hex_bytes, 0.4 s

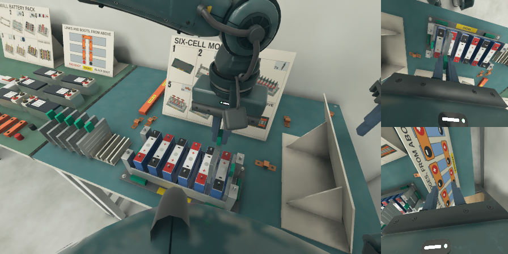R 377 259 225, 0 100 0, 91 0 -42, 33. L 62 269 223, 0 100 1, -94 0 35, 8. Base. Head -5 47. Camera 491, 0 73 68, 100 0 0

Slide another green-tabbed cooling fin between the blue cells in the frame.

800800800800800800B3C8038098DD800800800FF1800800800800800
